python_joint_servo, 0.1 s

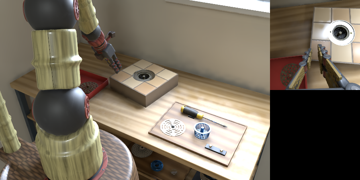R joints -36 22 50 69 -51 22 -96, 655 356 124, 48 -1 -88, -4 -100 -1, 18. Torso joints 322. Base. Camera -290 -450 849, 66 48 -57, 57 -82 -3
arm.servo_j([-0.631, 0.392, 0.868, 1.211, -0.890, 0.386, -1.675])
arm.gripper.move(0.018)
torso.move(0.322)
base.move(0.000, 0.000, 0.000)

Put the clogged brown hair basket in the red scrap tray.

arm.servo_j([-0.545, 0.427, 0.840, 1.188, -0.880, 0.413, -1.678])
